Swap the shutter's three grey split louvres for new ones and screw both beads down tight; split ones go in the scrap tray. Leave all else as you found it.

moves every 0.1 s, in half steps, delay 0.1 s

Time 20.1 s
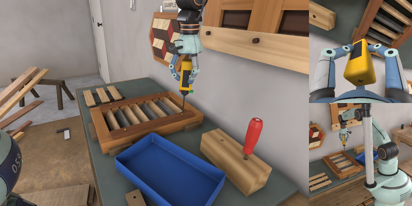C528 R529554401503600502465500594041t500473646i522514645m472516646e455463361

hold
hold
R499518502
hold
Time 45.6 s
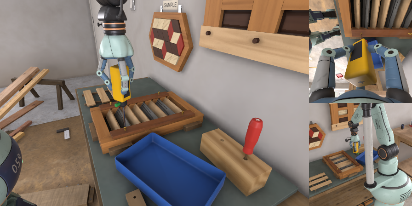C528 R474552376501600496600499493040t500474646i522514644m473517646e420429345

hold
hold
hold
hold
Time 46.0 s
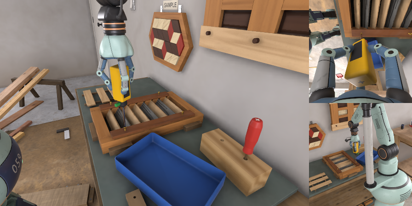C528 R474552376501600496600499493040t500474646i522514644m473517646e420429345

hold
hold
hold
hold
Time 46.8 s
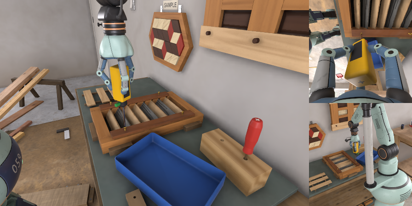C528 R474552376501600496600499493040t500474646i522514644m473517646e420429345

hold
hold
hold
hold
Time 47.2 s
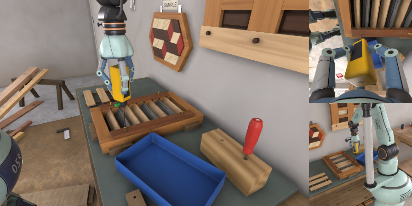C528 R474552376501600496600499493040t500474646i522514644m473517646e420429345

hold
hold
hold
hold
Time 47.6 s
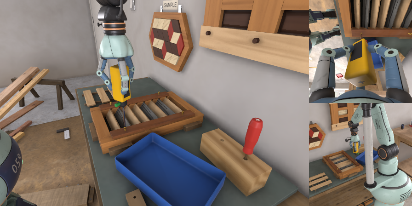C528 R474552376501600496600499493040t500474646i522514644m473517646e420429345

hold
hold
hold
R500508500498500499500
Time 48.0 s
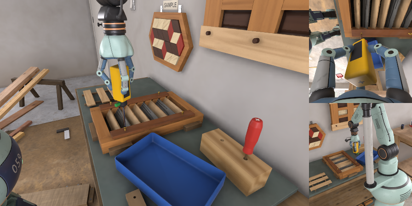C528 R474552376501600496600499493040t500474646i522514644m473517646e420429345

R499500502499500497500
R499490502
R500482500
R500478500
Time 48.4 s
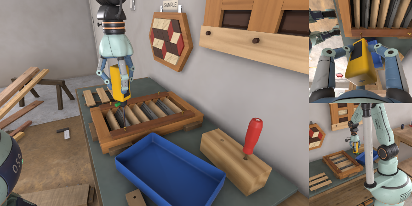C528 R474551376502600496600498493041t500474646i523514645m473517646e419429345

R504480497
R524488493498504499500
R550494489500510500500
R578498483500514500500
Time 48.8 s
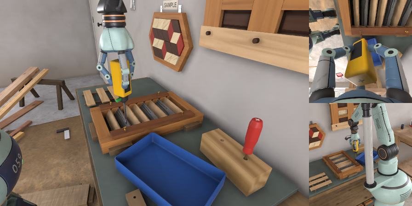C528 R476547375502600495600497492041t500473646i523514645m473517646e418428344

R594496479500518500500
R602496476500520500500
R600496475498518499500
R601496478499518497500
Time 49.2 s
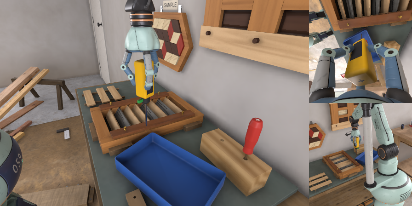C528 R495547371501600495598498479041t500473646i523514645m474517646e429434345

R601496478501520498500
R602496476500520500500
R600496475498518499500
R599496477499518497500m534477479
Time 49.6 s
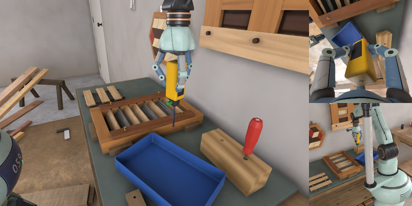C528 R517546367500600495594499465041t500473646i523514645m474517646e444444345

R601496478499518497500
R601496478499518497500
R599498477501518498500
R579504482501514498500
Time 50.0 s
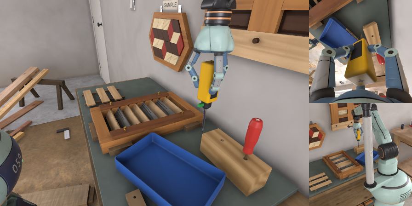C528 R539545362499600494588498452041t500473646i523514645m473517646e459460345

R557512488499510497500
R530508496499506497500
hold
hold
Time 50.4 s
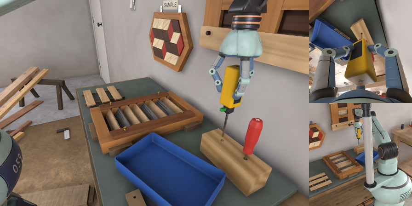C528 R552548359499600495584498445041t500473646i523514645m473517646e468476344

hold
Ri469483481
hold
hold
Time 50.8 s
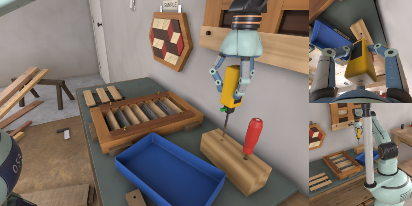C528 R552547359499600495584498445041t500473646i523514645m473517646e468475344

R498504495501500498500
R496512491503502499500
R497522494
R499534497
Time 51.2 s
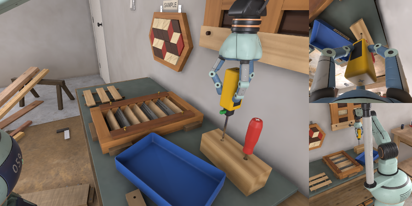C528 R552549358500600496583498444041t500473646i523514645m473517646e468474343

R500550500
R500560500
R497560501
R500548500
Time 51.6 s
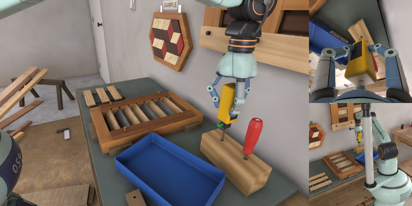C528 R552561358499600496583498444041t500473646i523514645m473517646e469477343

R500526500
hold
R498498499
hold
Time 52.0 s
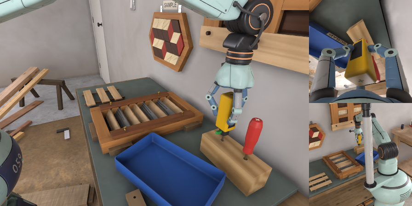C528 R552566358500600496583498444041t500473646i523514645m473517646e470480343

R500498500
R500500500t500521491i476487487m526482486
Rt500507498i491495497m510493497
Rt500499500i501500500m499500500
Rt500497500i503501500m498502500
Rt500496500i504502500m496502500
Rt500482500i516509501m486507500
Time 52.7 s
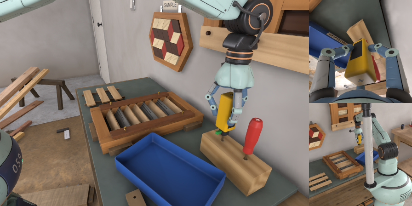C528 R552566358500600496583498444046t500471646i525515645m471518647e470480343

Rt500469500i526515501m476513500
Rt500466500i530517501m472515500
Rm481510499
hold
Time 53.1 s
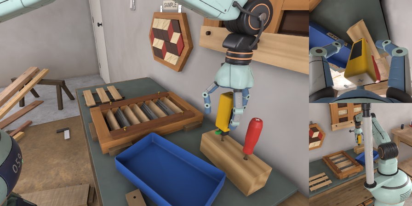C528 R552566358500600496583498444097t500443647i547528647m451529648e470480343

hold
hold
Ri501500500
hold
hold
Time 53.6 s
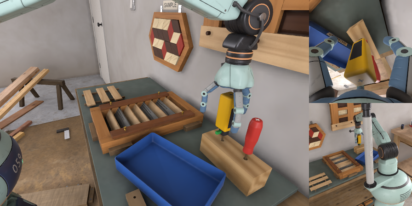C528 R552566358500600496583498444119t500432647i558534647m441534647e470480343

hold
R500496500
R500476500
R500450500
R500426500
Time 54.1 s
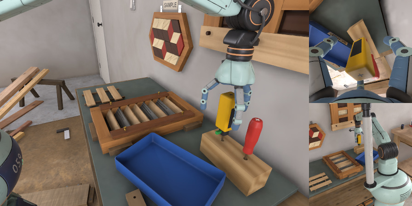C528 R552563358500600496583498444120t500432647i559534647m441534647e470479343

R496414503
R478424511
R456450521
R435488530
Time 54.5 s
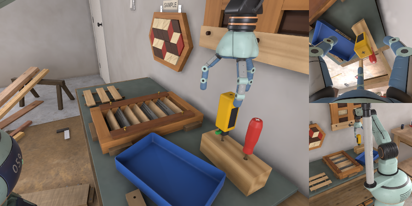C528 R549547359500600496583498444120t500432647i559534647m441534646e466471343

R421524536
R417540539
R416542540
R419542540
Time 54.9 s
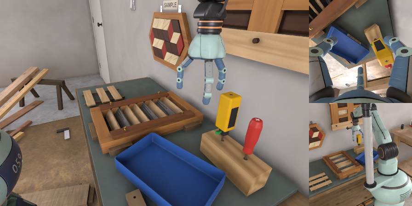C528 R532551367500600496583497444120t500432647i559534647m441534646e456456346

R420544541502504501500
R427552542502514501500
R437560543502524501500
R451564544503532499500
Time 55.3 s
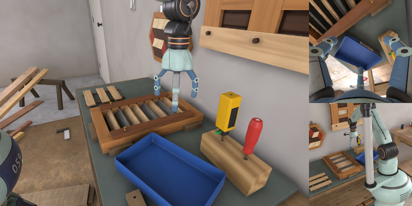C528 R515562376500600496579498439120t500432647i559534647m441534646e449450350

R456572547503540499500
R461574545503542499500
R466568541504542500500
R470556534504536500500
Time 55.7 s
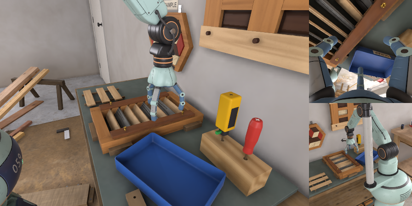C528 R505578386500600498557499418120t500432647i559534647m441534646e449454357

R479540525503524499500
R489522512501512498500
hold
R500500500
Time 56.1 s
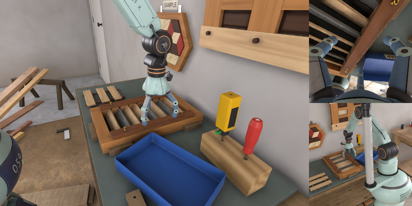C528 R501585390500600500544500410120t500432647i559534647m441534646e451458361

R500500500500500500500
hold
Rt500511500i501500500m499500500
Rt500525502
Rt500525501
Rt500524500
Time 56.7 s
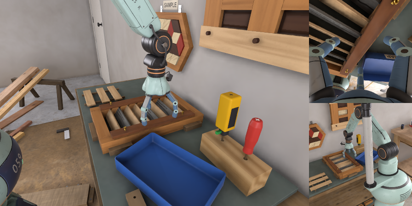C528 R501585390500600500544500410113t500442647i559534647m441534647e450458361

Rt500522498
Rt500518498
Rt500511499
Rt500504500
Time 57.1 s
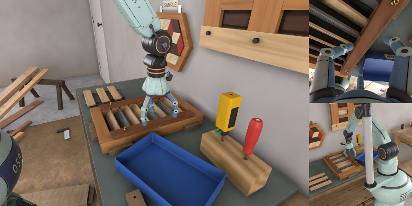C528 R501585390500600500544500410094t500472647i559534647m440534647e450458361

hold
hold
R500516500502500501500
R498532499
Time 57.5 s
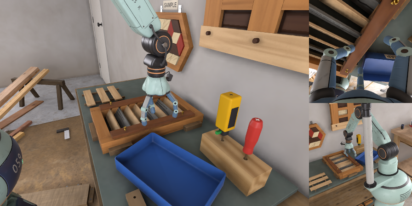C528 R501585390500600500544500410092t500476647i559534647m440534647e450458361

R498534499502500501500
R499524502
R498516504
R498510504
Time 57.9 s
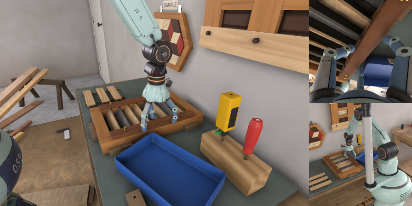C528 R501592390499600501544501410092t500476647i559534647m440534647e453462362

R498506504
R499504502
Ri501500500
Ri501499500m500501501
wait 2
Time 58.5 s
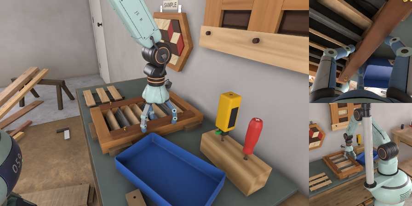C528 R501593391499600501544501410092t500476647i560535647m440534647e453463363

Rt500504501i501498499
Rm500501500
Rt500504502i501497500m500501499
Rt500505501m499502498
Rt500506500i499497501
